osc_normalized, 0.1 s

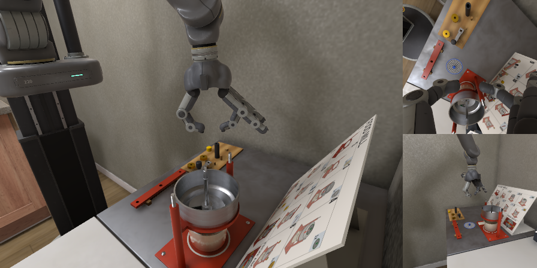R 573 284 207, 4 5 -100, 77 64 6, 37, tips 0 -32 158, 30 125 157, 0 29 160, -30 124 158. Base. Camera 943 -73 426, -69 59 -41, 67 74 -5

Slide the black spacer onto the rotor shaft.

[-0.102, 0.117, -0.038, -0.020, 0.006, -0.001, 0.51, 0.000, 0.000, 0.000, 0.000, 0.000, 0.000, 0.000, 0.000, 0.000, 0.000, 0.000, 0.000, 0.000, 0.000, 0.000]
